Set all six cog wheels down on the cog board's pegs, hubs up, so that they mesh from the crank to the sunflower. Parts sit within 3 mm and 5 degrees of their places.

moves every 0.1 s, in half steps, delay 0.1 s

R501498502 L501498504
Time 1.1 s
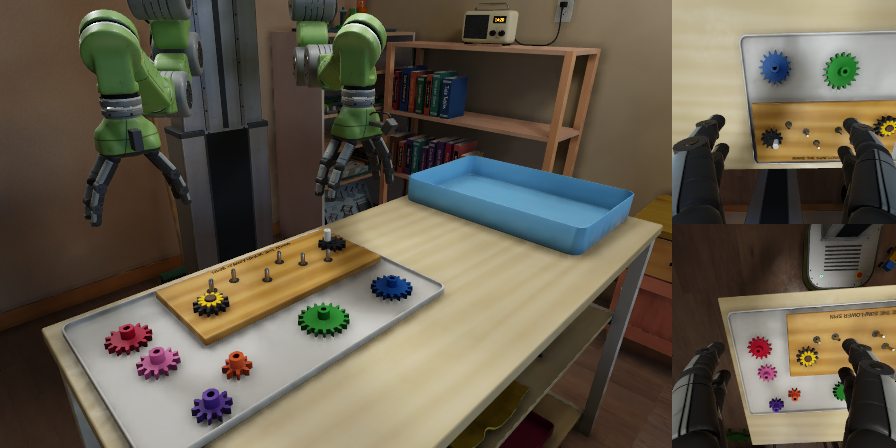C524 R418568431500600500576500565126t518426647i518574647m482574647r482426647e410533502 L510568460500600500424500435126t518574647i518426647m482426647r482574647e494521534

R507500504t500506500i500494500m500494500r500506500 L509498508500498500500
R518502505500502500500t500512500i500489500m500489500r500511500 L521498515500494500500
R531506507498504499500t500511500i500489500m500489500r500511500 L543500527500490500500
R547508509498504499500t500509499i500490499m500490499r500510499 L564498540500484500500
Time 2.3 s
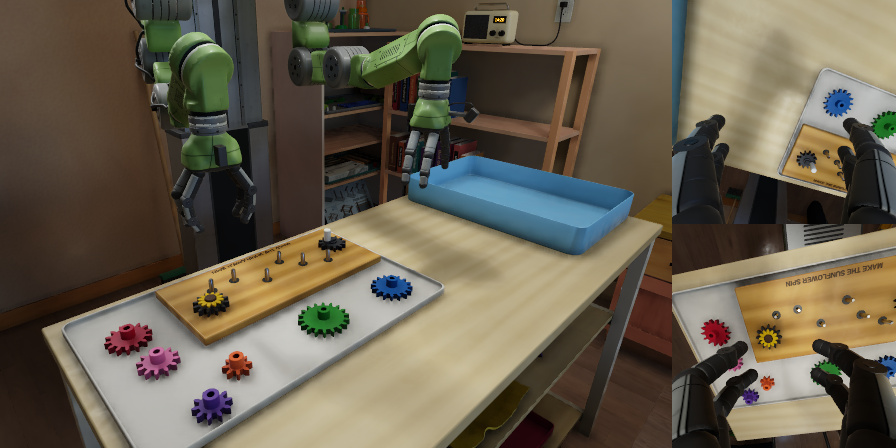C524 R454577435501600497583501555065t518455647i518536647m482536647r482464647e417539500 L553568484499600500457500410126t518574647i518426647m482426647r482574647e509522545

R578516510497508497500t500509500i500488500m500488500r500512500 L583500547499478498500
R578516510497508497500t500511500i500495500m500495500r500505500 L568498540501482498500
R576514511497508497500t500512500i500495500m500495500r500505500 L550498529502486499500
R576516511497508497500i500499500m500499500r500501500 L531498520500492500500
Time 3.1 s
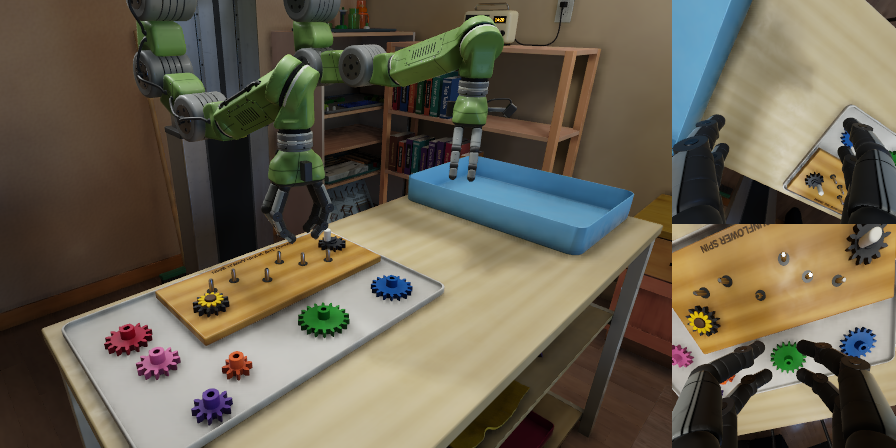C524 R489585439503600493590501544034t518473646i518523646m482523646r482477646e432543493 L571568493500600500472500404126t518574647i518426647m482426647r482574647e517521547

R576516511497508497500t500499500i500501500m500501500r500499500 L499498502
R576518511497508497500t500500501i500504501m500504501r500496501
R574518510497508497500
R574520510497508497500
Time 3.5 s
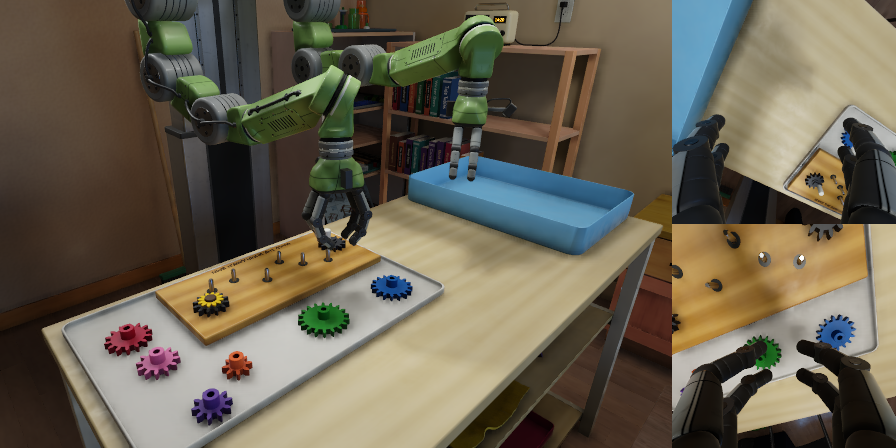C524 R506589441503600491593501538033t518475646i518524646m482524646r482476646e443543491 L571568494500600500472500404126t518574647i518426647m482426647r482574647e517521547

R571524508497508497500
R571528508497506497500
R567532507497506497500
R560538507497508497500
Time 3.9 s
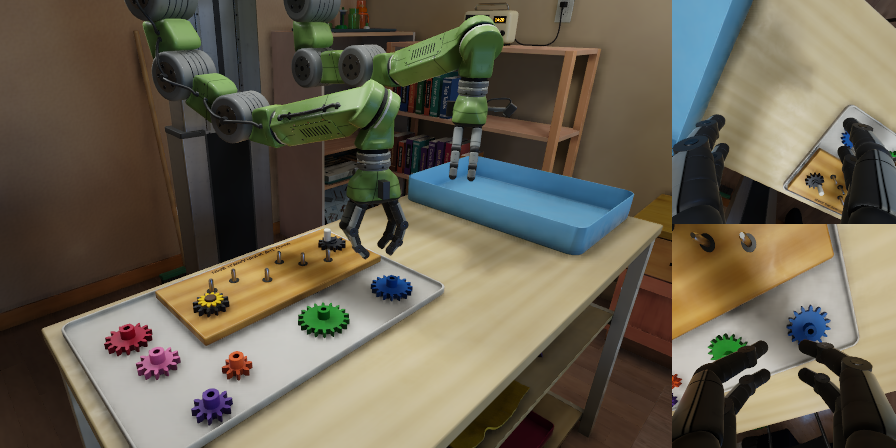C524 R523595442503599489595501533033t518475647i518524646m482524646r482476646e454541489 L571568494500600500472500404126t518574647i518426647m482426647r482574647e517521547

R546540507497506497500
R530538504498504499500
R513530500
R502520499499502498500
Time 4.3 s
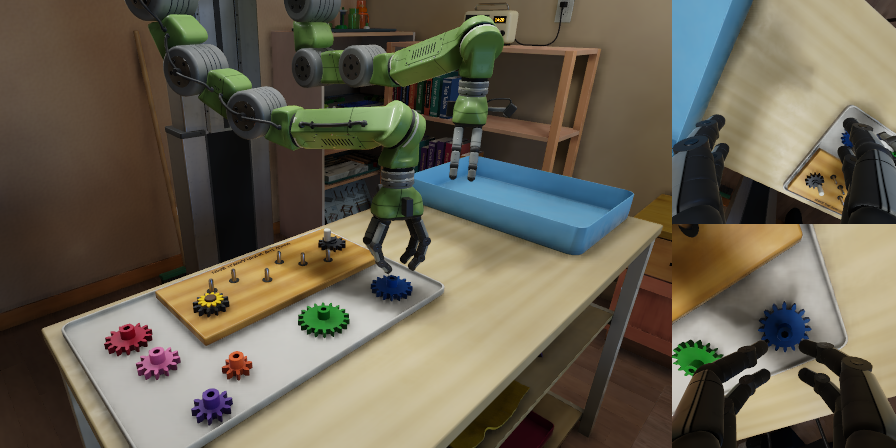C524 R531603443503599487596501529033t518475647i518524646m482524646r482476646e460540488 L571568494500600500472500404126t518574647i518426647m482426647r482574647e517521547

R498510501
R496502501499500498500
hold
R498500499
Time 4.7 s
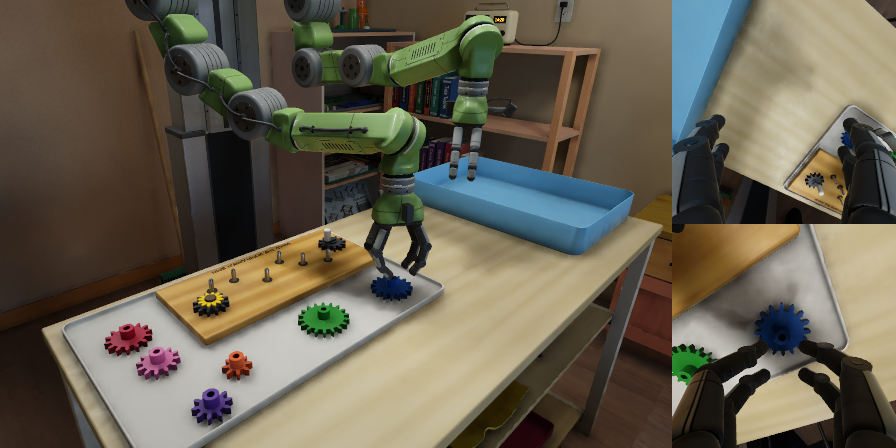C524 R531605444504599487596500529033t518475647i518524646m482524646r482476646e460540488 L571568494500600500472500404126t518574647i518426647m482426647r482574647e517521547

hold
hold
hold
R496496501 L496498501
R494496502 L494496502
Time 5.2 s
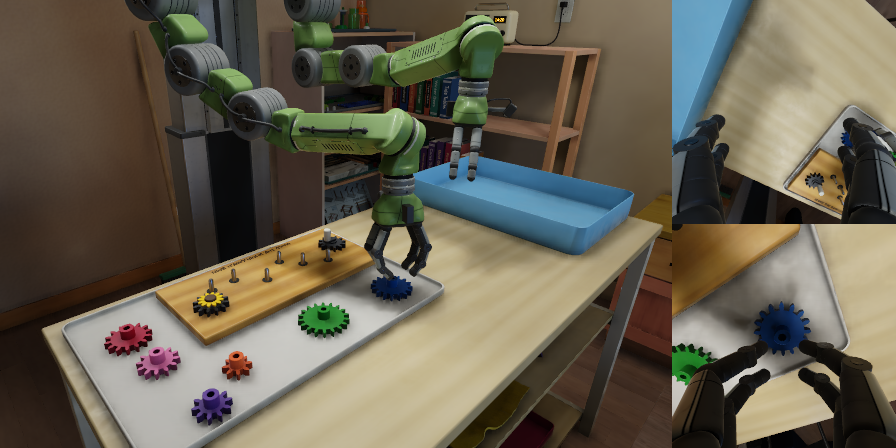C524 R531605443504599487596500529033t518475647i518524646m482524646r482476646e460540488 L571568494500600500472500404126t518574647i518426647m482426647r482574647e517521547

hold
R496498501
hold
hold
R498510501
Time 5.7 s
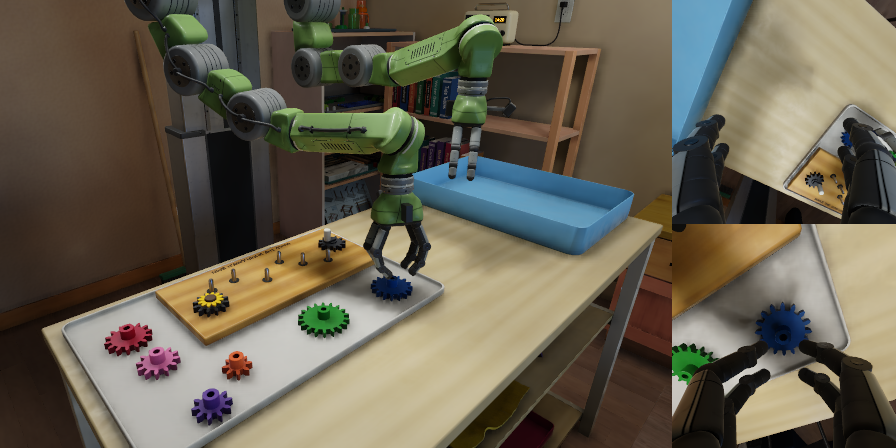C524 R530605443504599487596500529033t518475647i518524646m482524646r482476646e460540488 L571568494500600500472500404126t518574647i518426647m482426647r482574647e517521547

R496520501
R496526501
R498526501t500503500i500498500m500498500r500502500
R496522501t500508500i500492500m500492500r500508500
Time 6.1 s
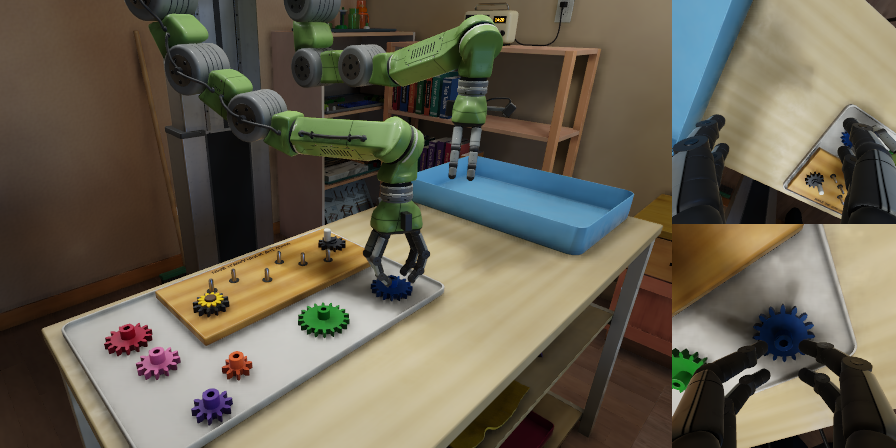C524 R530610443504599487596500529033t518475647i518524646m482524646r482476646e460541488 L571568494500600500472500404126t518574647i518426647m482426647r482574647e517521547

R496514501t500501500i500498500m500498500r500502500
R498506501t500505499i500492498m500492498r500508498
R498500501t500504500i500497500m500497500r500503500
Ri500496500m500496500r500504500
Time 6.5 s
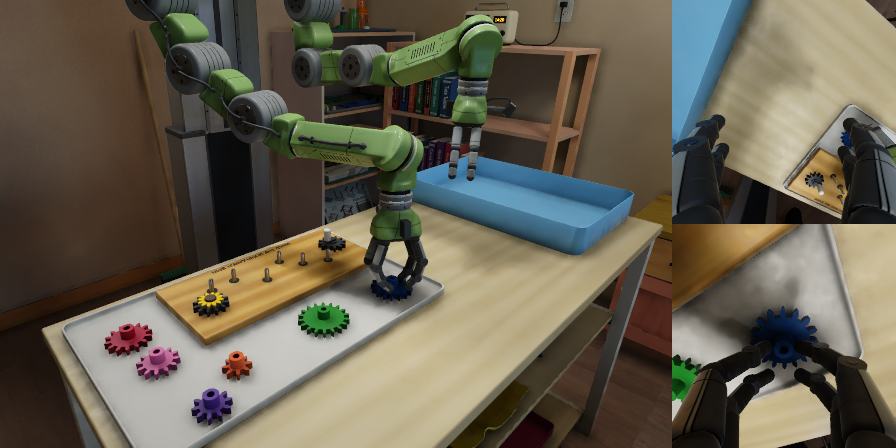C524 R530613443504599487596500529020t518482646i518518646m482517646r482483646e460541488 L571568494500600500472500404126t518574647i518426647m482426647r482574647e517521547

Rt500498500i500502501m500497501r500503501
Rt500502499i500496499m500497499r500503499
R498496501t500507497i500490496m500493497r500507497
R496480501t500510496i500486494m500489495r500511495
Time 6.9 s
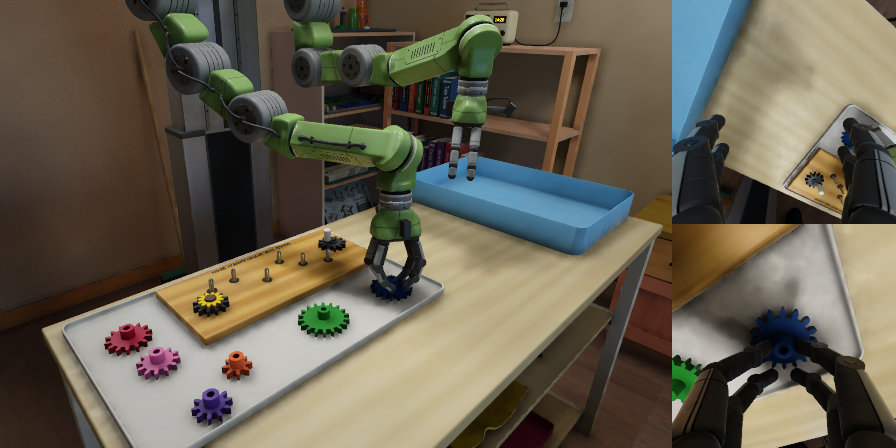C524 R530613443504599487596500529019t518482646i518517646m482513645r482487645e460541488 L571568494500600500472500404126t518574647i518426647m482426647r482574647e517521547

R493460504i500487495r500509496
R479440513500502500500t500508498i500489497m500496499r500504499
R462428526500504500500t500507499i500491498m500500501r500500501
R439440541500506500500t500504500i500494499m500498500r500502500
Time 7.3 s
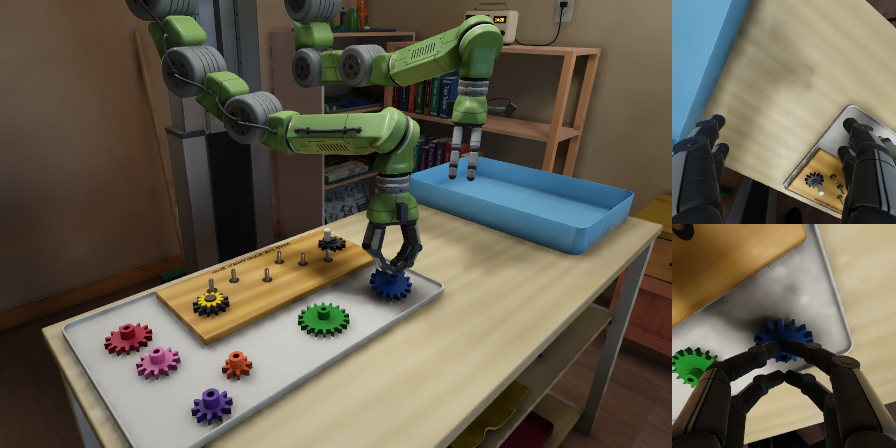C524 R526601446504599487596500527002t518490644i518508643m482507643r482493643e455543491 L571568494500600500472500404126t518574647i518426647m482426647r482574647e517521547

R420462553501506502500t500504499i500495499m500495499r500505499 L496498501
R411482560501506502500t500495502i500507503m500507503r500493503
R438496539
Ri500508503
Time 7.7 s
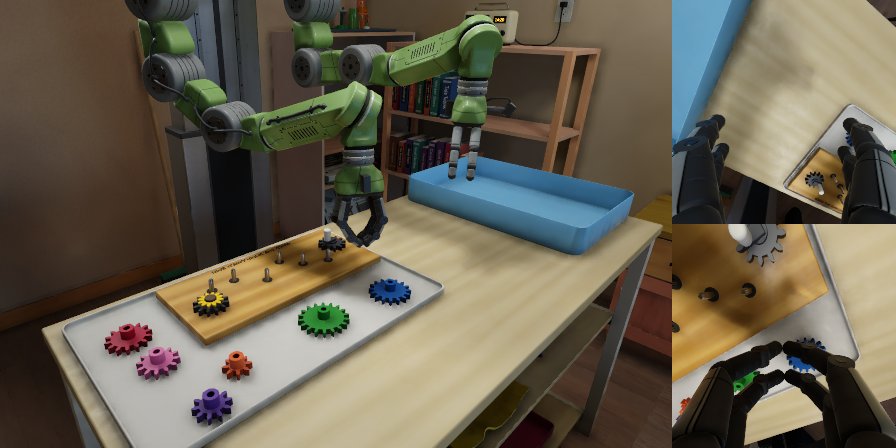C524 R510595457504599486597499524007t518488646i518511645m482511645r482489645e440550499 L571568494500600500472500404126t518574647i518426647m482426647r482574647e517521547

R498502501
R500500500500500500500
hold
hold
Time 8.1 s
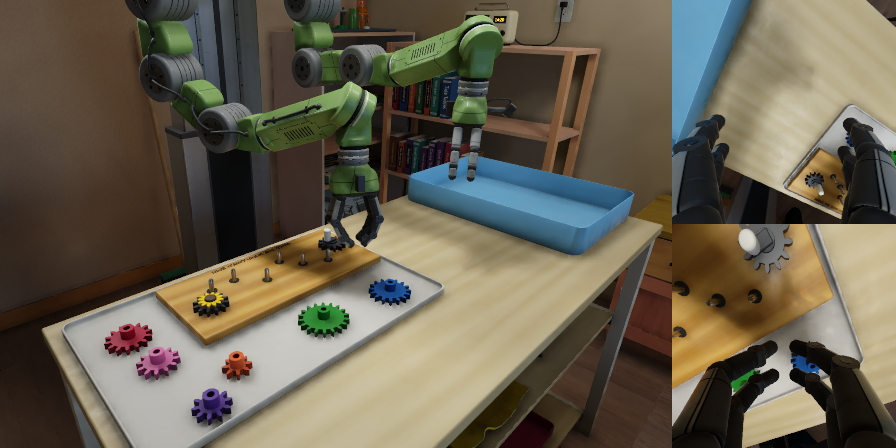C524 R511596457504599486597499524012t518486646i518514646m482514646r482486646e440550499 L571568493500600500472500404126t518574647i518426647m482426647r482574647e517521547

hold
hold
hold
R514500485t500494500i500506500m500507500r500493500
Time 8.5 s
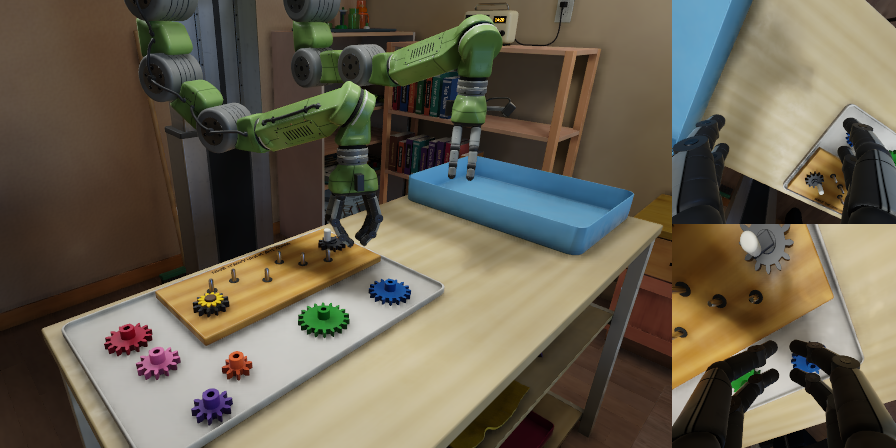C524 R510596457504599486597499524013t518486646i518514646m482514646r482486646e440550499 L571568494500600500472500404126t518574647i518426647m482426647r482574647e517521547

R533500470t500490500i500510500m500511500r500489500
R552500451
R565504437500500500500
R563520438
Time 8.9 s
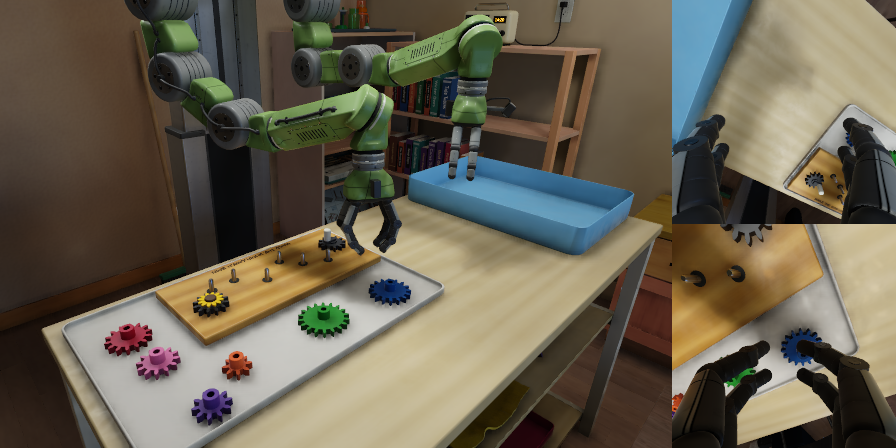C524 R521597446503599487597500523031t518476646i518523646m482524646r482476646e452544492 L571568494500600500472500404126t518574647i518426647m482426647r482574647e517521547

R550536452
R528538473499500498500
R508528491
R498514501
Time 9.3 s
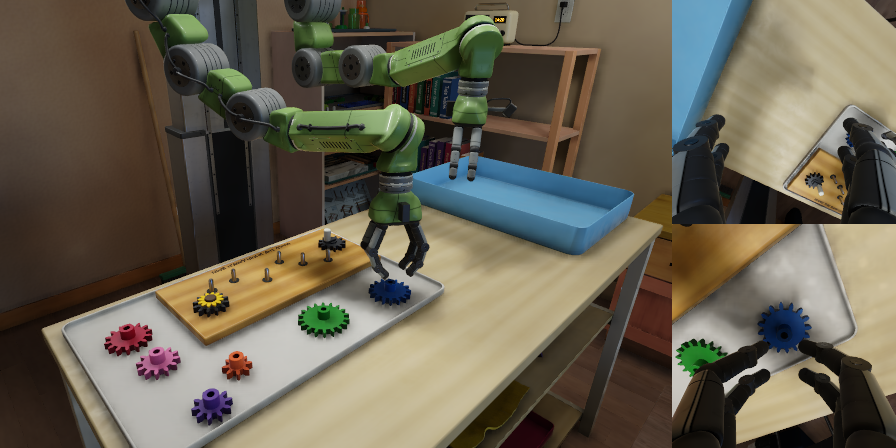C524 R529604439502599487597501523032t518476646i518524647m482525646r482475646e459540486 L571568493500600500472500404126t518574647i518426647m482426647r482574647e516521547

hold
hold
hold
hold
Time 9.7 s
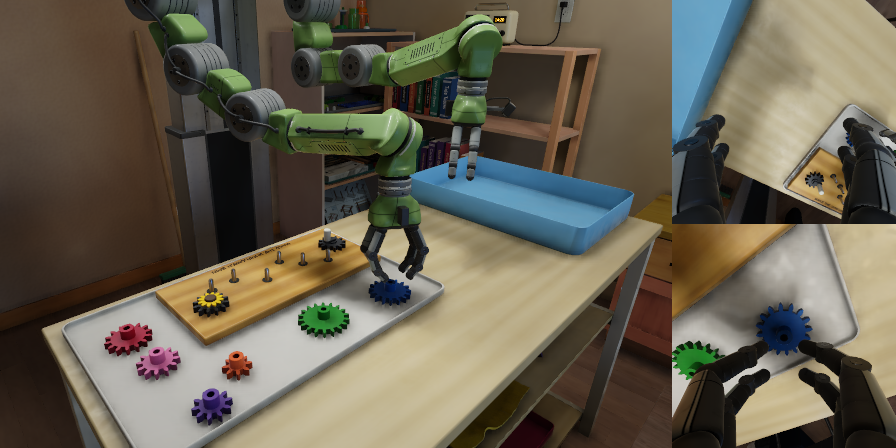C524 R529605440503599487597500523032t518476646i518524647m482525646r482475646e459540486 L571568494500600500472500404126t518574647i518426647m482426647r482574647e517521547

hold
R498510501
R498522499
R498528499
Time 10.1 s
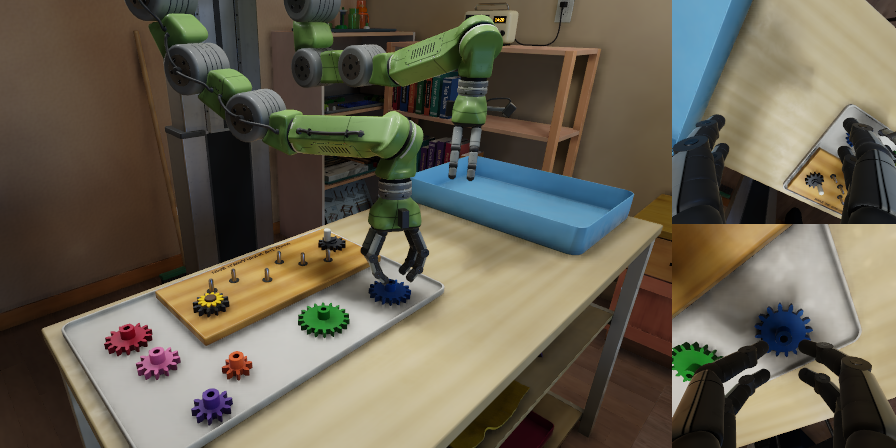C524 R529607439503599487597500523032t518476646i518524647m482525646r482475646e459541486 L571568494500600500472500404126t518574647i518426647m482426647r482574647e517521547

R498528499t500502500i500497500m500498500r500502500
R498522501t500508500i500495500m500492500r500507500
R498514501t500509500m500490500r500510500
Rt500504500i500495500m500496500r500504500
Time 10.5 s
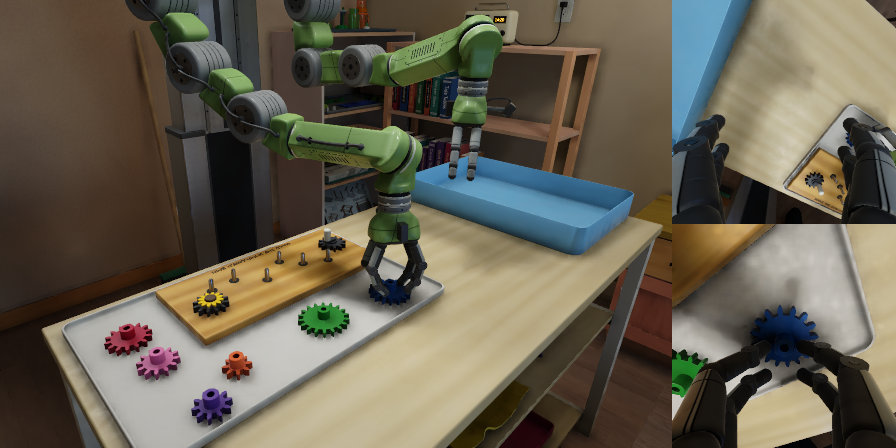C524 R529612439503599487597500523024t518481646i518521647m482521646r482479646e460541486 L571568494500600500472500404126t518574647i518426647m482426647r482574647e517521547

Rt500503500i500495500m500496500r500504500
Ri500497499m500498499r500502499
Rt500506498i500493497m500492498r500507498
Rt500510496i500487495m500488495r500512495
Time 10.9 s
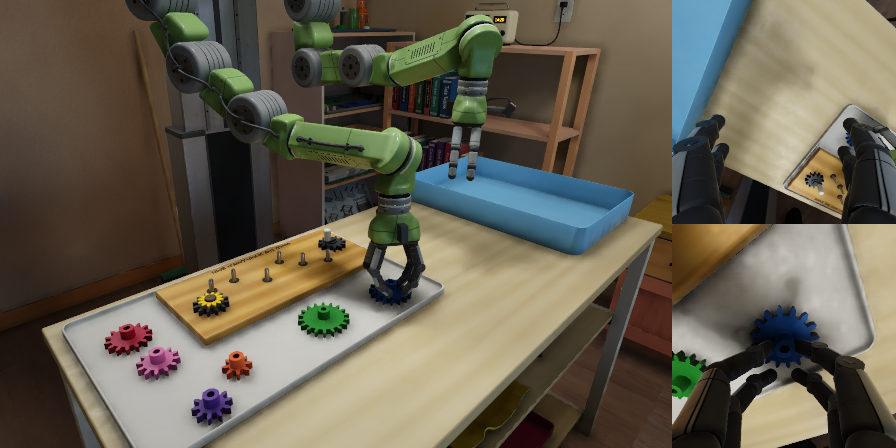C524 R529613439503599487597500523019t518483647i518519647m482515646r482484646e460541486 L571568494500600500472500404126t518574647i518426647m482426647r482574647e517521547

Rm500489496r500511496
R497484503t500510496i500486495m500492497r500508497
R495468504
R486448510500502500500i500486495
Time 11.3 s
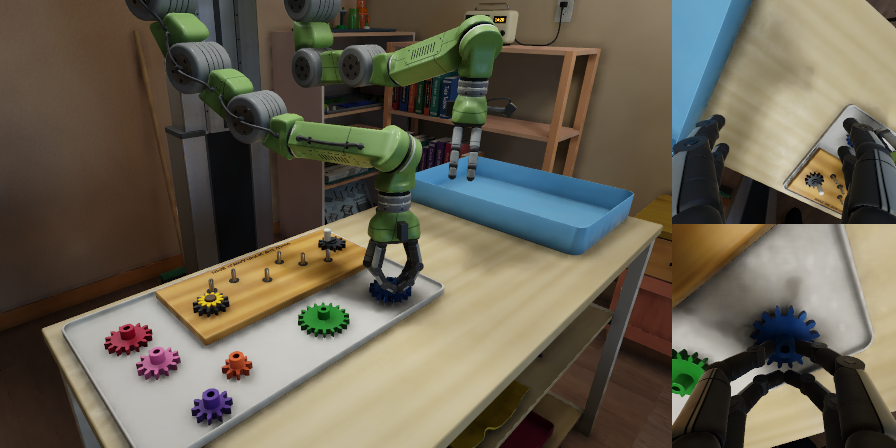C524 R529610439504599486597500524017t518485646i518518646m482506643r482493643e459541486 L571568494500600500472500404126t518574647i518426647m482426647r482574647e517521547

R474436518500504500500
R458440533500506500500
R441452547501508502500
R429470556501508502500
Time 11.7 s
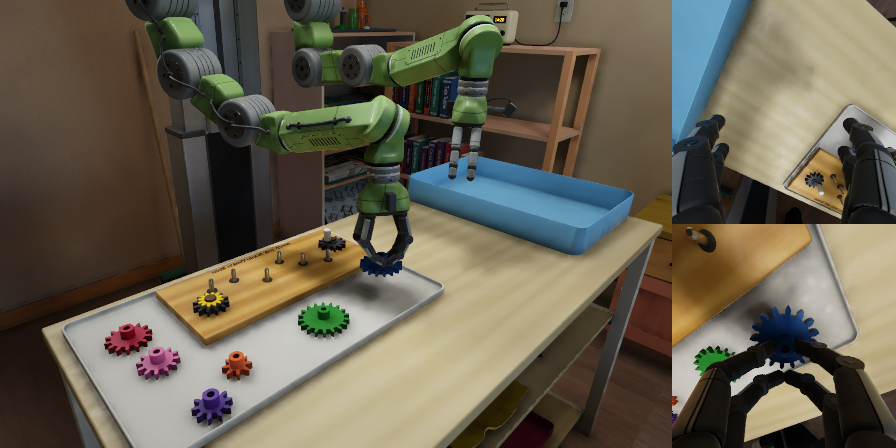C524 R520597446503599486598499519016t518485646i518517646m482506643r482493643e451546492 L571568494500600500472500404126t518574647i518426647m482426647r482574647e517521547

R426486561501508502500
R426498561501508502500
R428504559501506502500
R436508550501506502500
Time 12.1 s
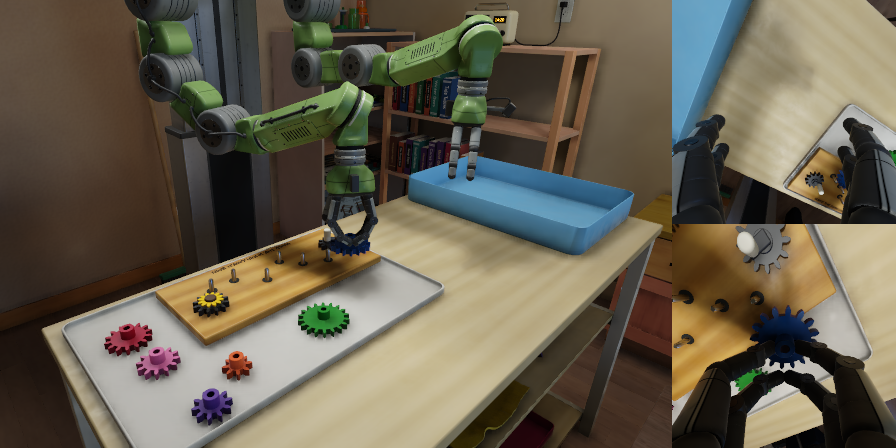C524 R507596458503599485599499515016t518485646i518517646m482506643r482493643e440551499 L571568494500600500472500404126t518574647i518426647m482426647r482574647e517521547

R449512540
R468514526502502501500
R485514513502502501500
R493508504
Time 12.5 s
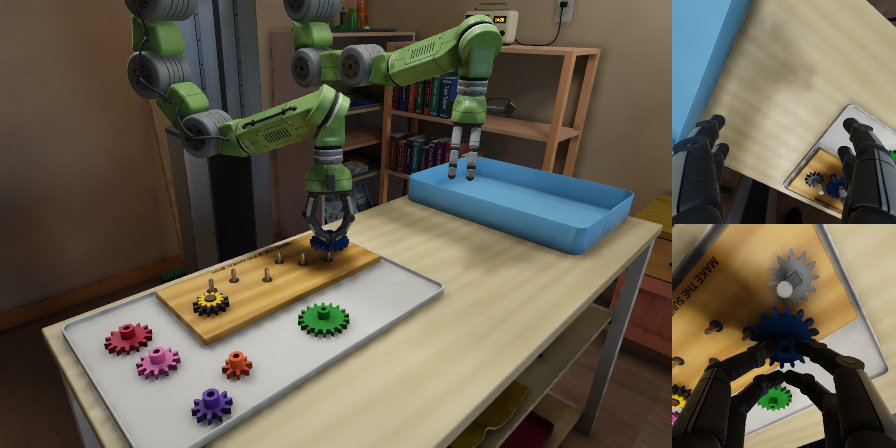C524 R497599465502599486599500512016t518485646i518517646m482506643r482493643e428555506 L571568494500600500472500404126t518574647i518426647m482426647r482574647e517521547

hold
hold
hold
R497504503500510500500
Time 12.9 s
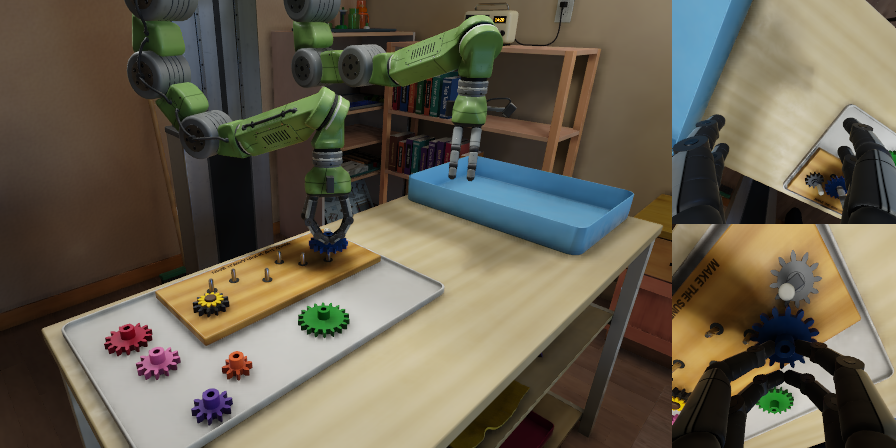C524 R497599465502599486599500512016t518485646i518517646m482506643r482493643e428555506 L571568494500600500472500404126t518574647i518426647m482426647r482574647e517521547

R494510502500520500500
R494512502500522500500
R496514501500520500500
R496516501500512500500
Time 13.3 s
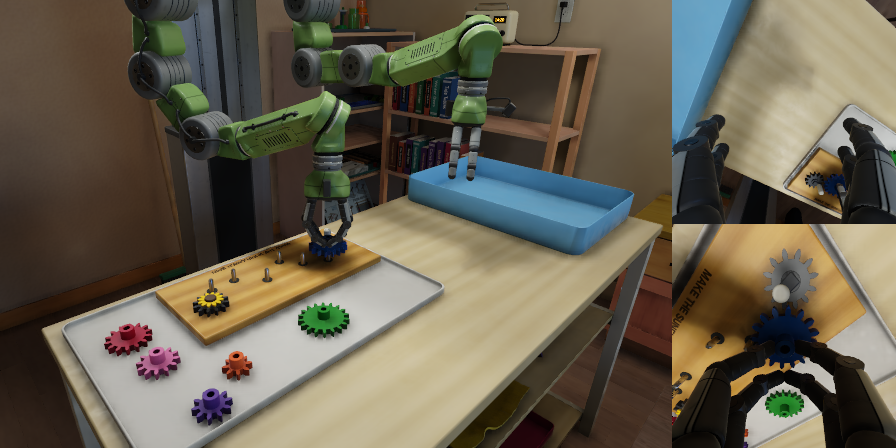C524 R496602465500599486600500498016t518485646i518517646m482506643r482493643e428556506 L571568494500600500472500404126t518574647i518426647m482426647r482574647e517521547

R496518501
R498516501
R498516501
R498516501
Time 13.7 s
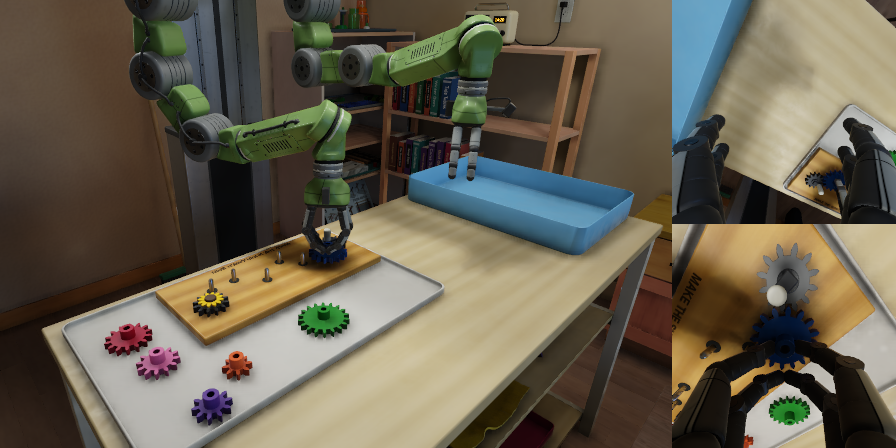C524 R496606465499599486600500495016t518485646i518517646m482506643r482493643e428557506 L571568494500600500472500404126t518574647i518426647m482426647r482574647e517521547

R499514502
hold
hold
R498500501500502500500t500508498i500490497m500497499r500503499
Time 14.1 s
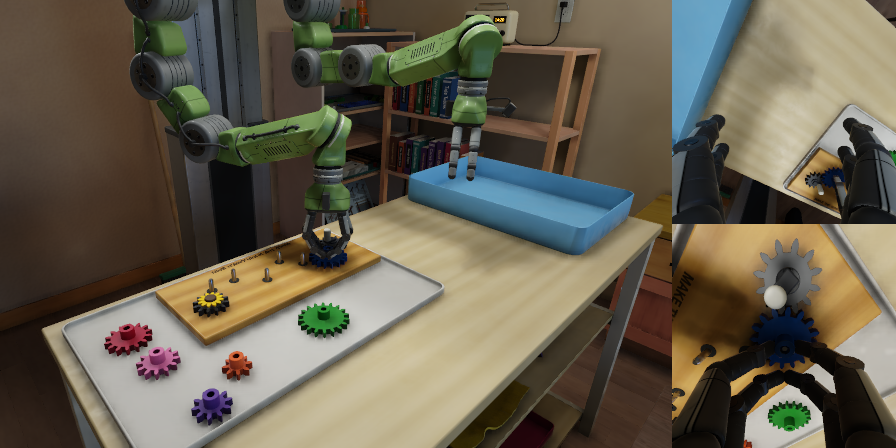C524 R496608465499599486600500495016t518485646i518517646m482506643r482493643e428558506 L571568494500600500472500404126t518574647i518426647m482426647r482574647e517521547

Rt500503499i500496499m500499500r500501500
R499498502t500499500i500501500m500501500r500499500
Ri500501500m500501500r500499500
Rt500498500i500502500m500502500r500498500
R498496501t500498500i500502500m500503500r500497500
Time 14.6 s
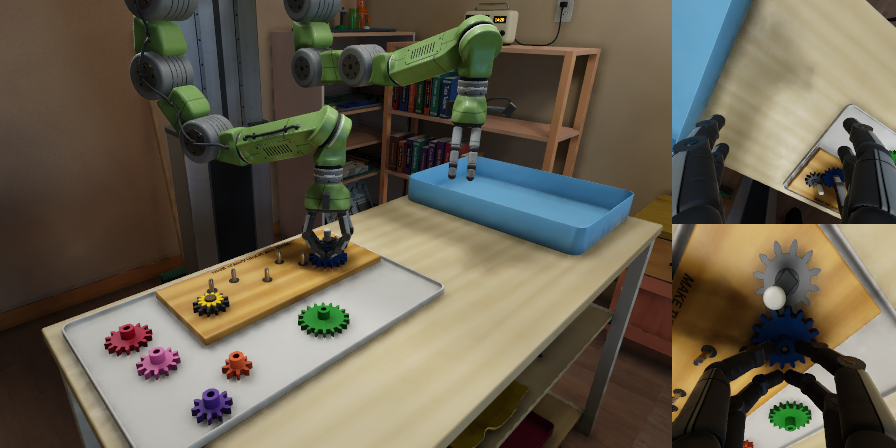C524 R496608465499599486600500494020t518483646i518519646m482507643r482492643e428558506 L571568494500600500472500404126t518574647i518426647m482426647r482574647e517521547

R498482501t500494500i500505500m500508501r500492501
R496468495t500494500i500506500m500512502r500488502
R484464467502502499500t500495500i500503500m500512503r500489503
R471468438502506499500m500509502r500492502
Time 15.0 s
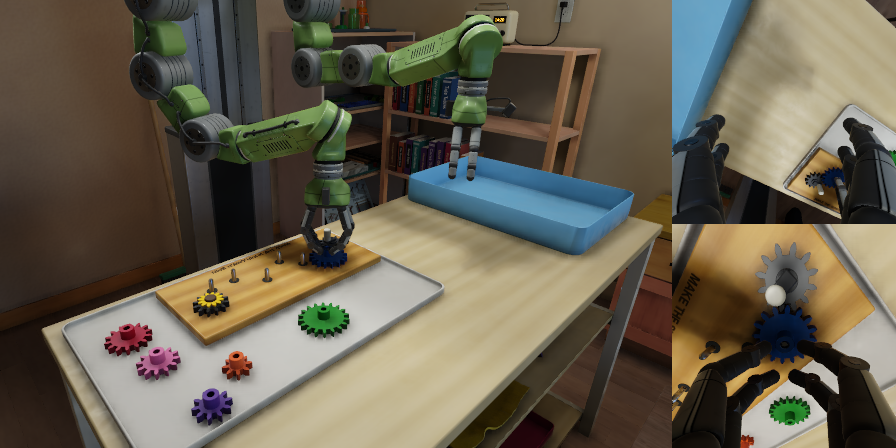C524 R496603464499599487600500494031t518477646i518524646m482516645r482483645e428556505 L571568494500600500472500404126t518574647i518426647m482426647r482574647e517521547

R463478417504508499500r500495501
R460490406504508501500m500503501
R459496402504508501500
R457498402504508499500e511484453
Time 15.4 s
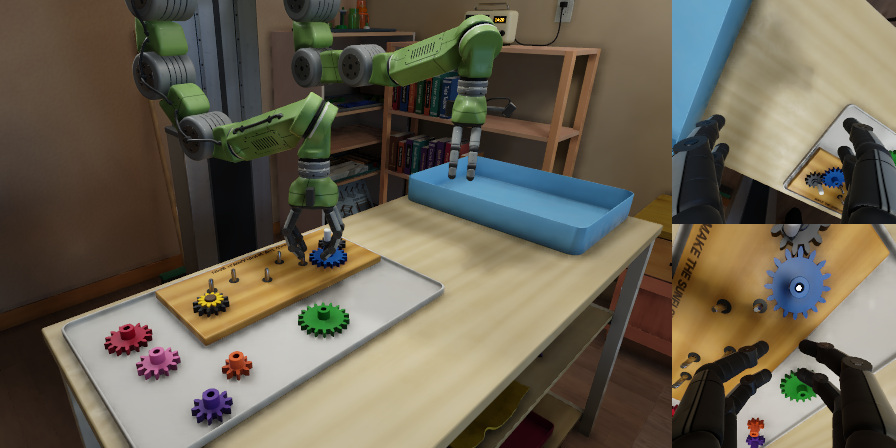C524 R489600448499599490599500489033t518476647i518525646m482523646r482477646e429555500 L571568494500600500472500404126t518574647i518426647m482426647r482574647e517521547

R457498404502508499500m500501500e511482451
R457498404502508499500e511482445
R457498404504508499500e509480439
R459498404504508499500e510476435
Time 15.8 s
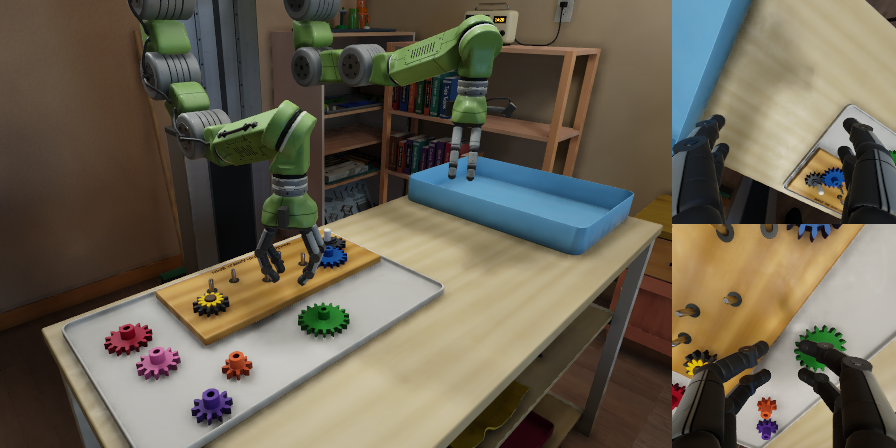C524 R480600426499600493599500483033t518476647i518525646m482524647r482476646e431551489 L571568494500600500472500404126t518574647i518426647m482426647r482574647e517521547

R459500404502508499500e507472433
R457500404502508499500
R457500404504508499500
R460502407502506499500
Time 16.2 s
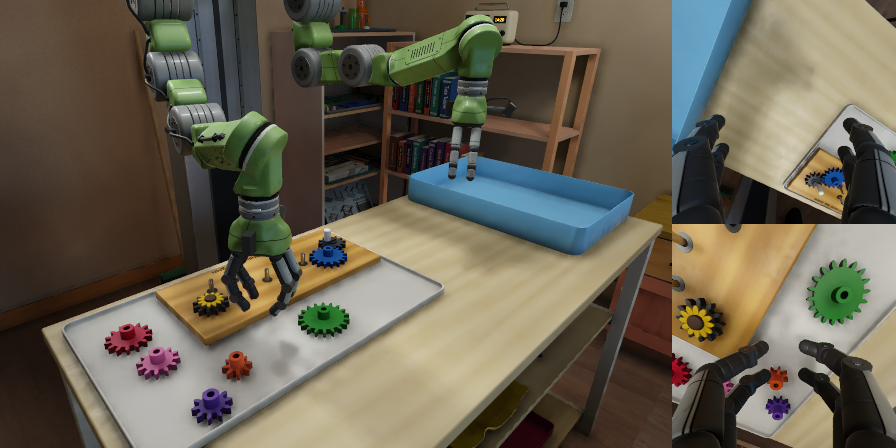C524 R469600402499600498597500476033t518476647i518525646m482524647r482476646e433543469 L571568494500600500472500404126t518574647i518426647m482426647r482574647e517521547

R464510421502506499500
R471518438501506498500
R482520461
R494518485
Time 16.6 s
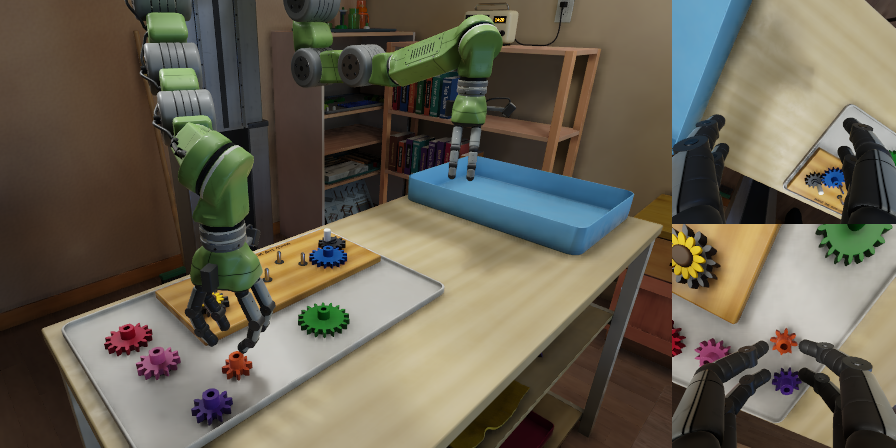C524 R463603387500600501596500472033t518476647i518525646m482525647r482476646e433536458 L571568493500600500472500404126t518574647i518426647m482426647r482574647e517521547

R499510498
hold
hold
hold
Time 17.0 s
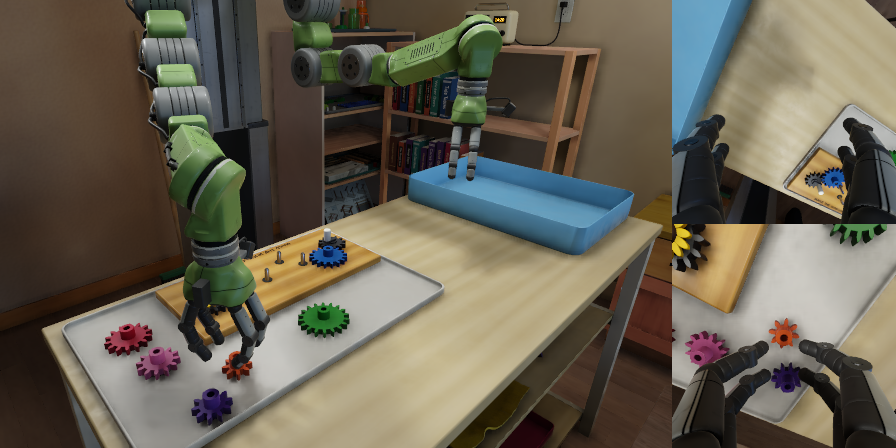C524 R462606384500600500596500472033t518476647i518524646m482525647r482476646e433535456 L571568494500600500472500404126t518574647i518426647m482426647r482574647e517521547

hold
hold
R501500504
hold
hold
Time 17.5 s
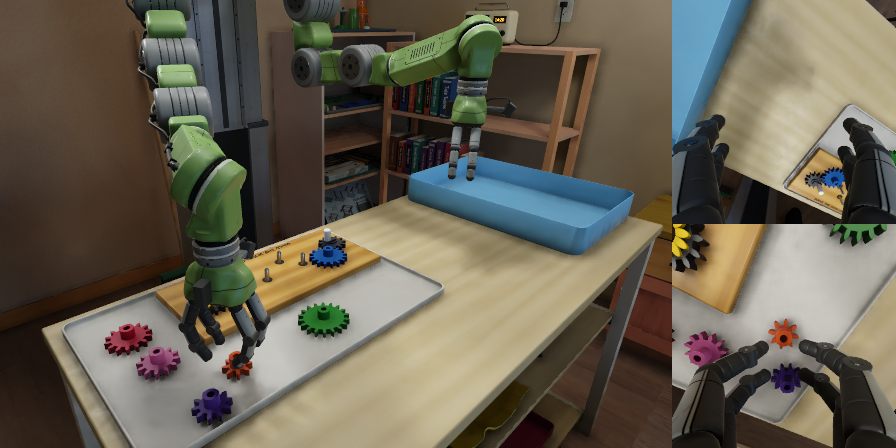C524 R462606384500600500596500472033t518476647i518524646m482525647r482476646e433535456 L571568493500600500472500404126t518574647i518426647m482426647r482574647e517521547

hold
R499508504
R499518504
R499524502
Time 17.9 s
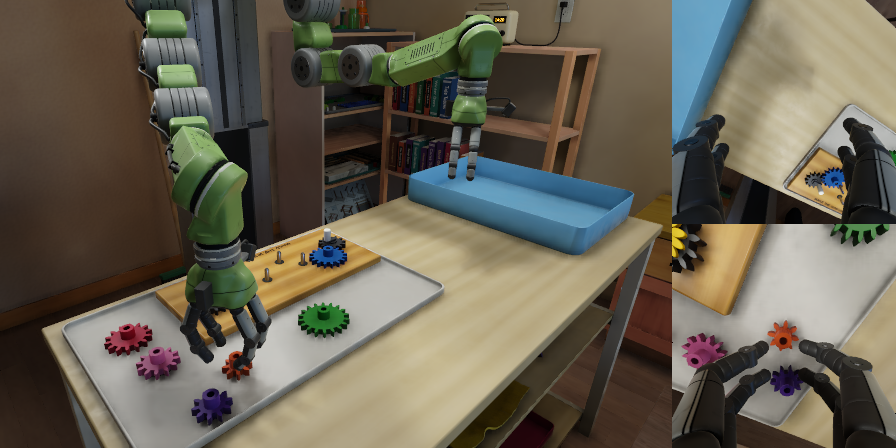C524 R462608385500600500596500472033t518476647i518524646m482525647r482476646e433535456 L571568494500600500472500404126t518574647i518426647m482426647r482574647e517521547

R499526502t500503500i500498500m500497500r500502501
R499522502t500505500i500492500m500495500r500507501
R499514502500502500500i500490500m500495500r500506500
R499504502t500505500i500495500m500495500r500506500
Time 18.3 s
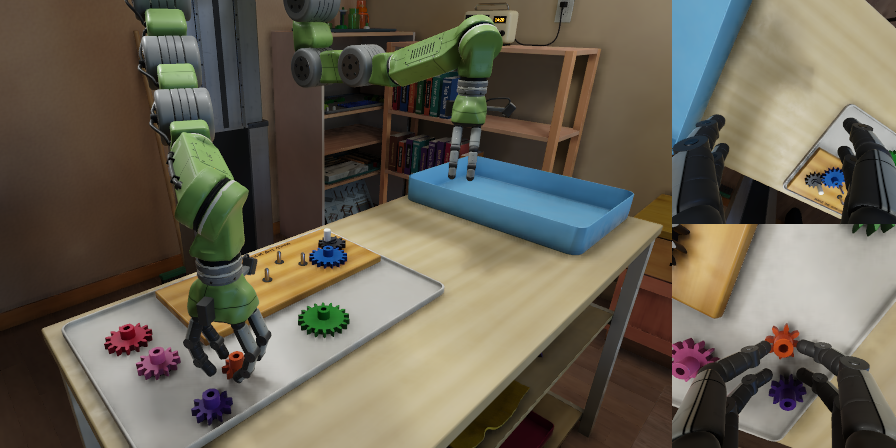C524 R462613384500600500596500472022t518480646i518518647m482521647r482481647e433535455 L571568493500600500472500404126t518574647i518426647m482426647r482574647e517521547

Rt500505500i500496500m500495500r500505500
Rt500501500i500498500m500498500r500502500
Rt500503498i500492497m500494497r500506497
Rt500506497i500486495m500490496r500510496
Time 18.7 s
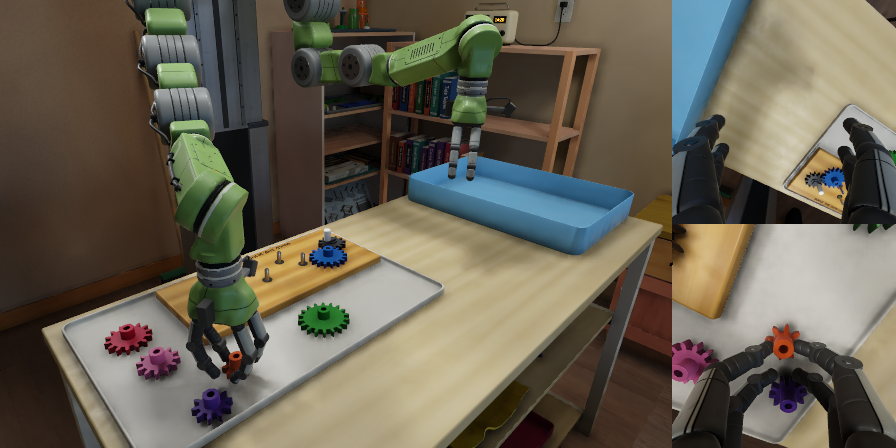C524 R462613385500600500596500471019t518482647i518517647m482517647r482485647e433535455 L571568494500600500472500404126t518574647i518426647m482426647r482574647e517521547

R499496502t500509496i500485494m500488495r500511495
R499482504i500487495m500492497
R500464506t500511496i500486495m500495498r500505498
R503442518t500510497
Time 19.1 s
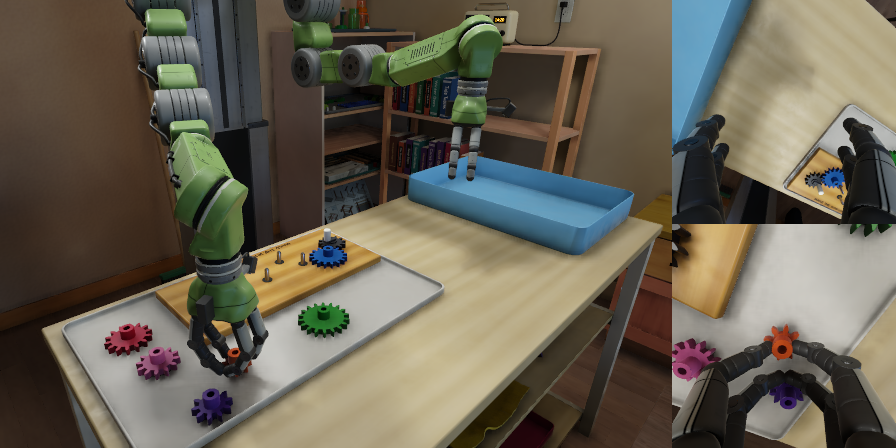C524 R462611385500600500596500471016t518482646i518515646m482507643r482494642e433536455 L571568493500600500472500404126t518574647i518426647m482426647r482574647e517521547

R508428535500504500500m500497499
R514434561
R518450582501504502500
R522470596502506501500
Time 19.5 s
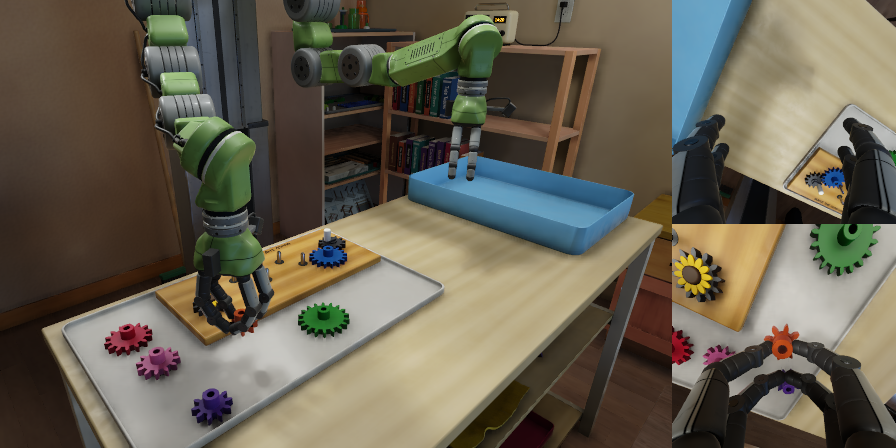C524 R465597397500600499595500469016t518483646i518515646m482507643r482494643e432541467 L571568494500600500472500404126t518574647i518426647m482426647r482574647e517521547

R524486601502506501500
R524496601502506501500
R524498601502506499500
R524500603502506499500
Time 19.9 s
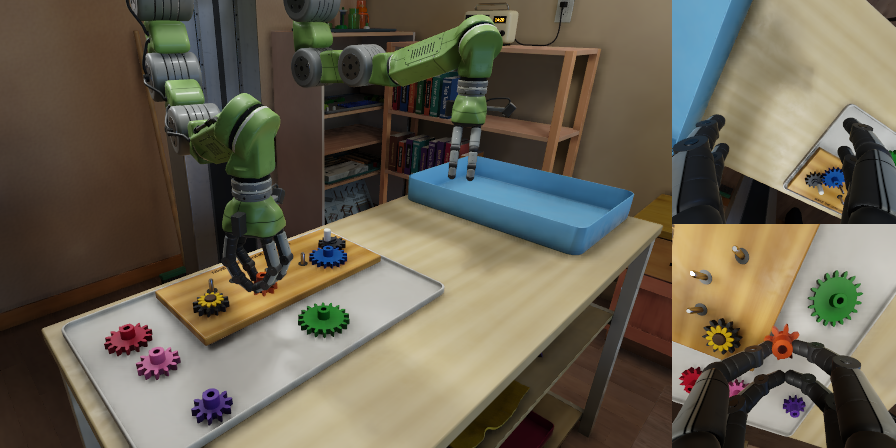C524 R470595415500600499594500465016t518483646i518515646m482507643r482494643e430546479 L571568494500600500472500404126t518574647i518426647m482426647r482574647e517521547

R524502603
R524500601502504501500
R526500601502506501500
R526504601502506499500
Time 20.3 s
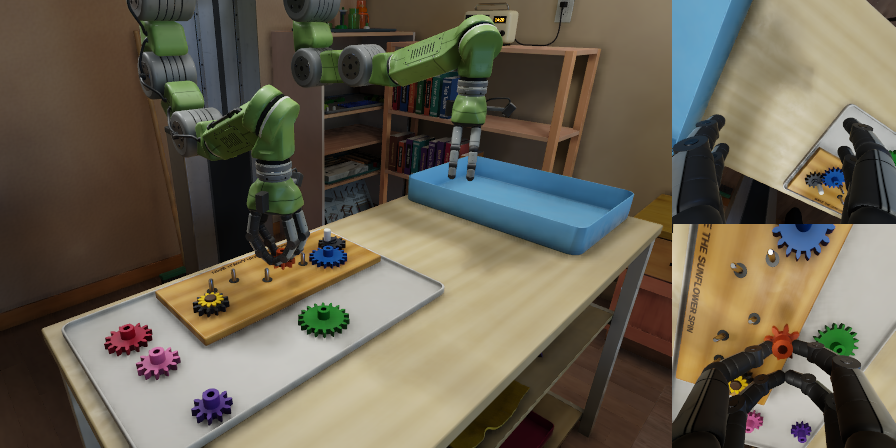C524 R476594440500600499592500461016t518483646i518515646m482507643r482494643e426552496 L571568494500600500472500404126t518574647i518426647m482426647r482574647e517521547

R523508600502504499500
R520512588502504499500
R514518569502504499500
R508522541
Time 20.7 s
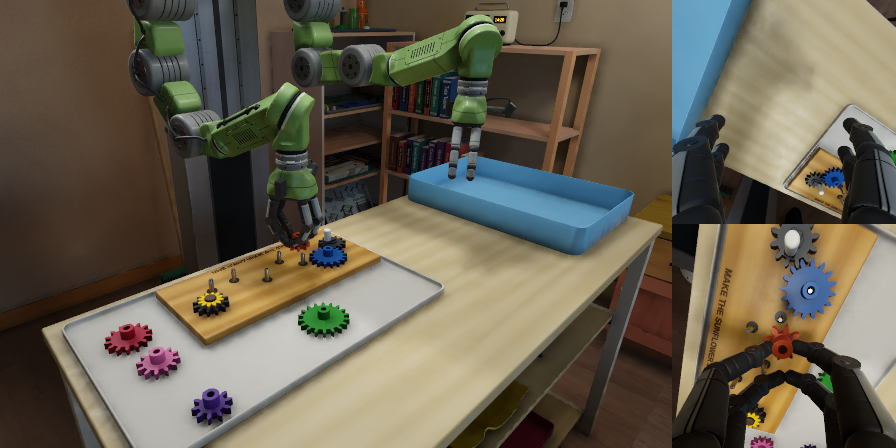C524 R481596457500600499591500458016t518483646i518515646m482507643r482494643e423555503 L571568494500600500472500404126t518574647i518426647m482426647r482574647e517521547

R504520520
R500510508
hold
hold
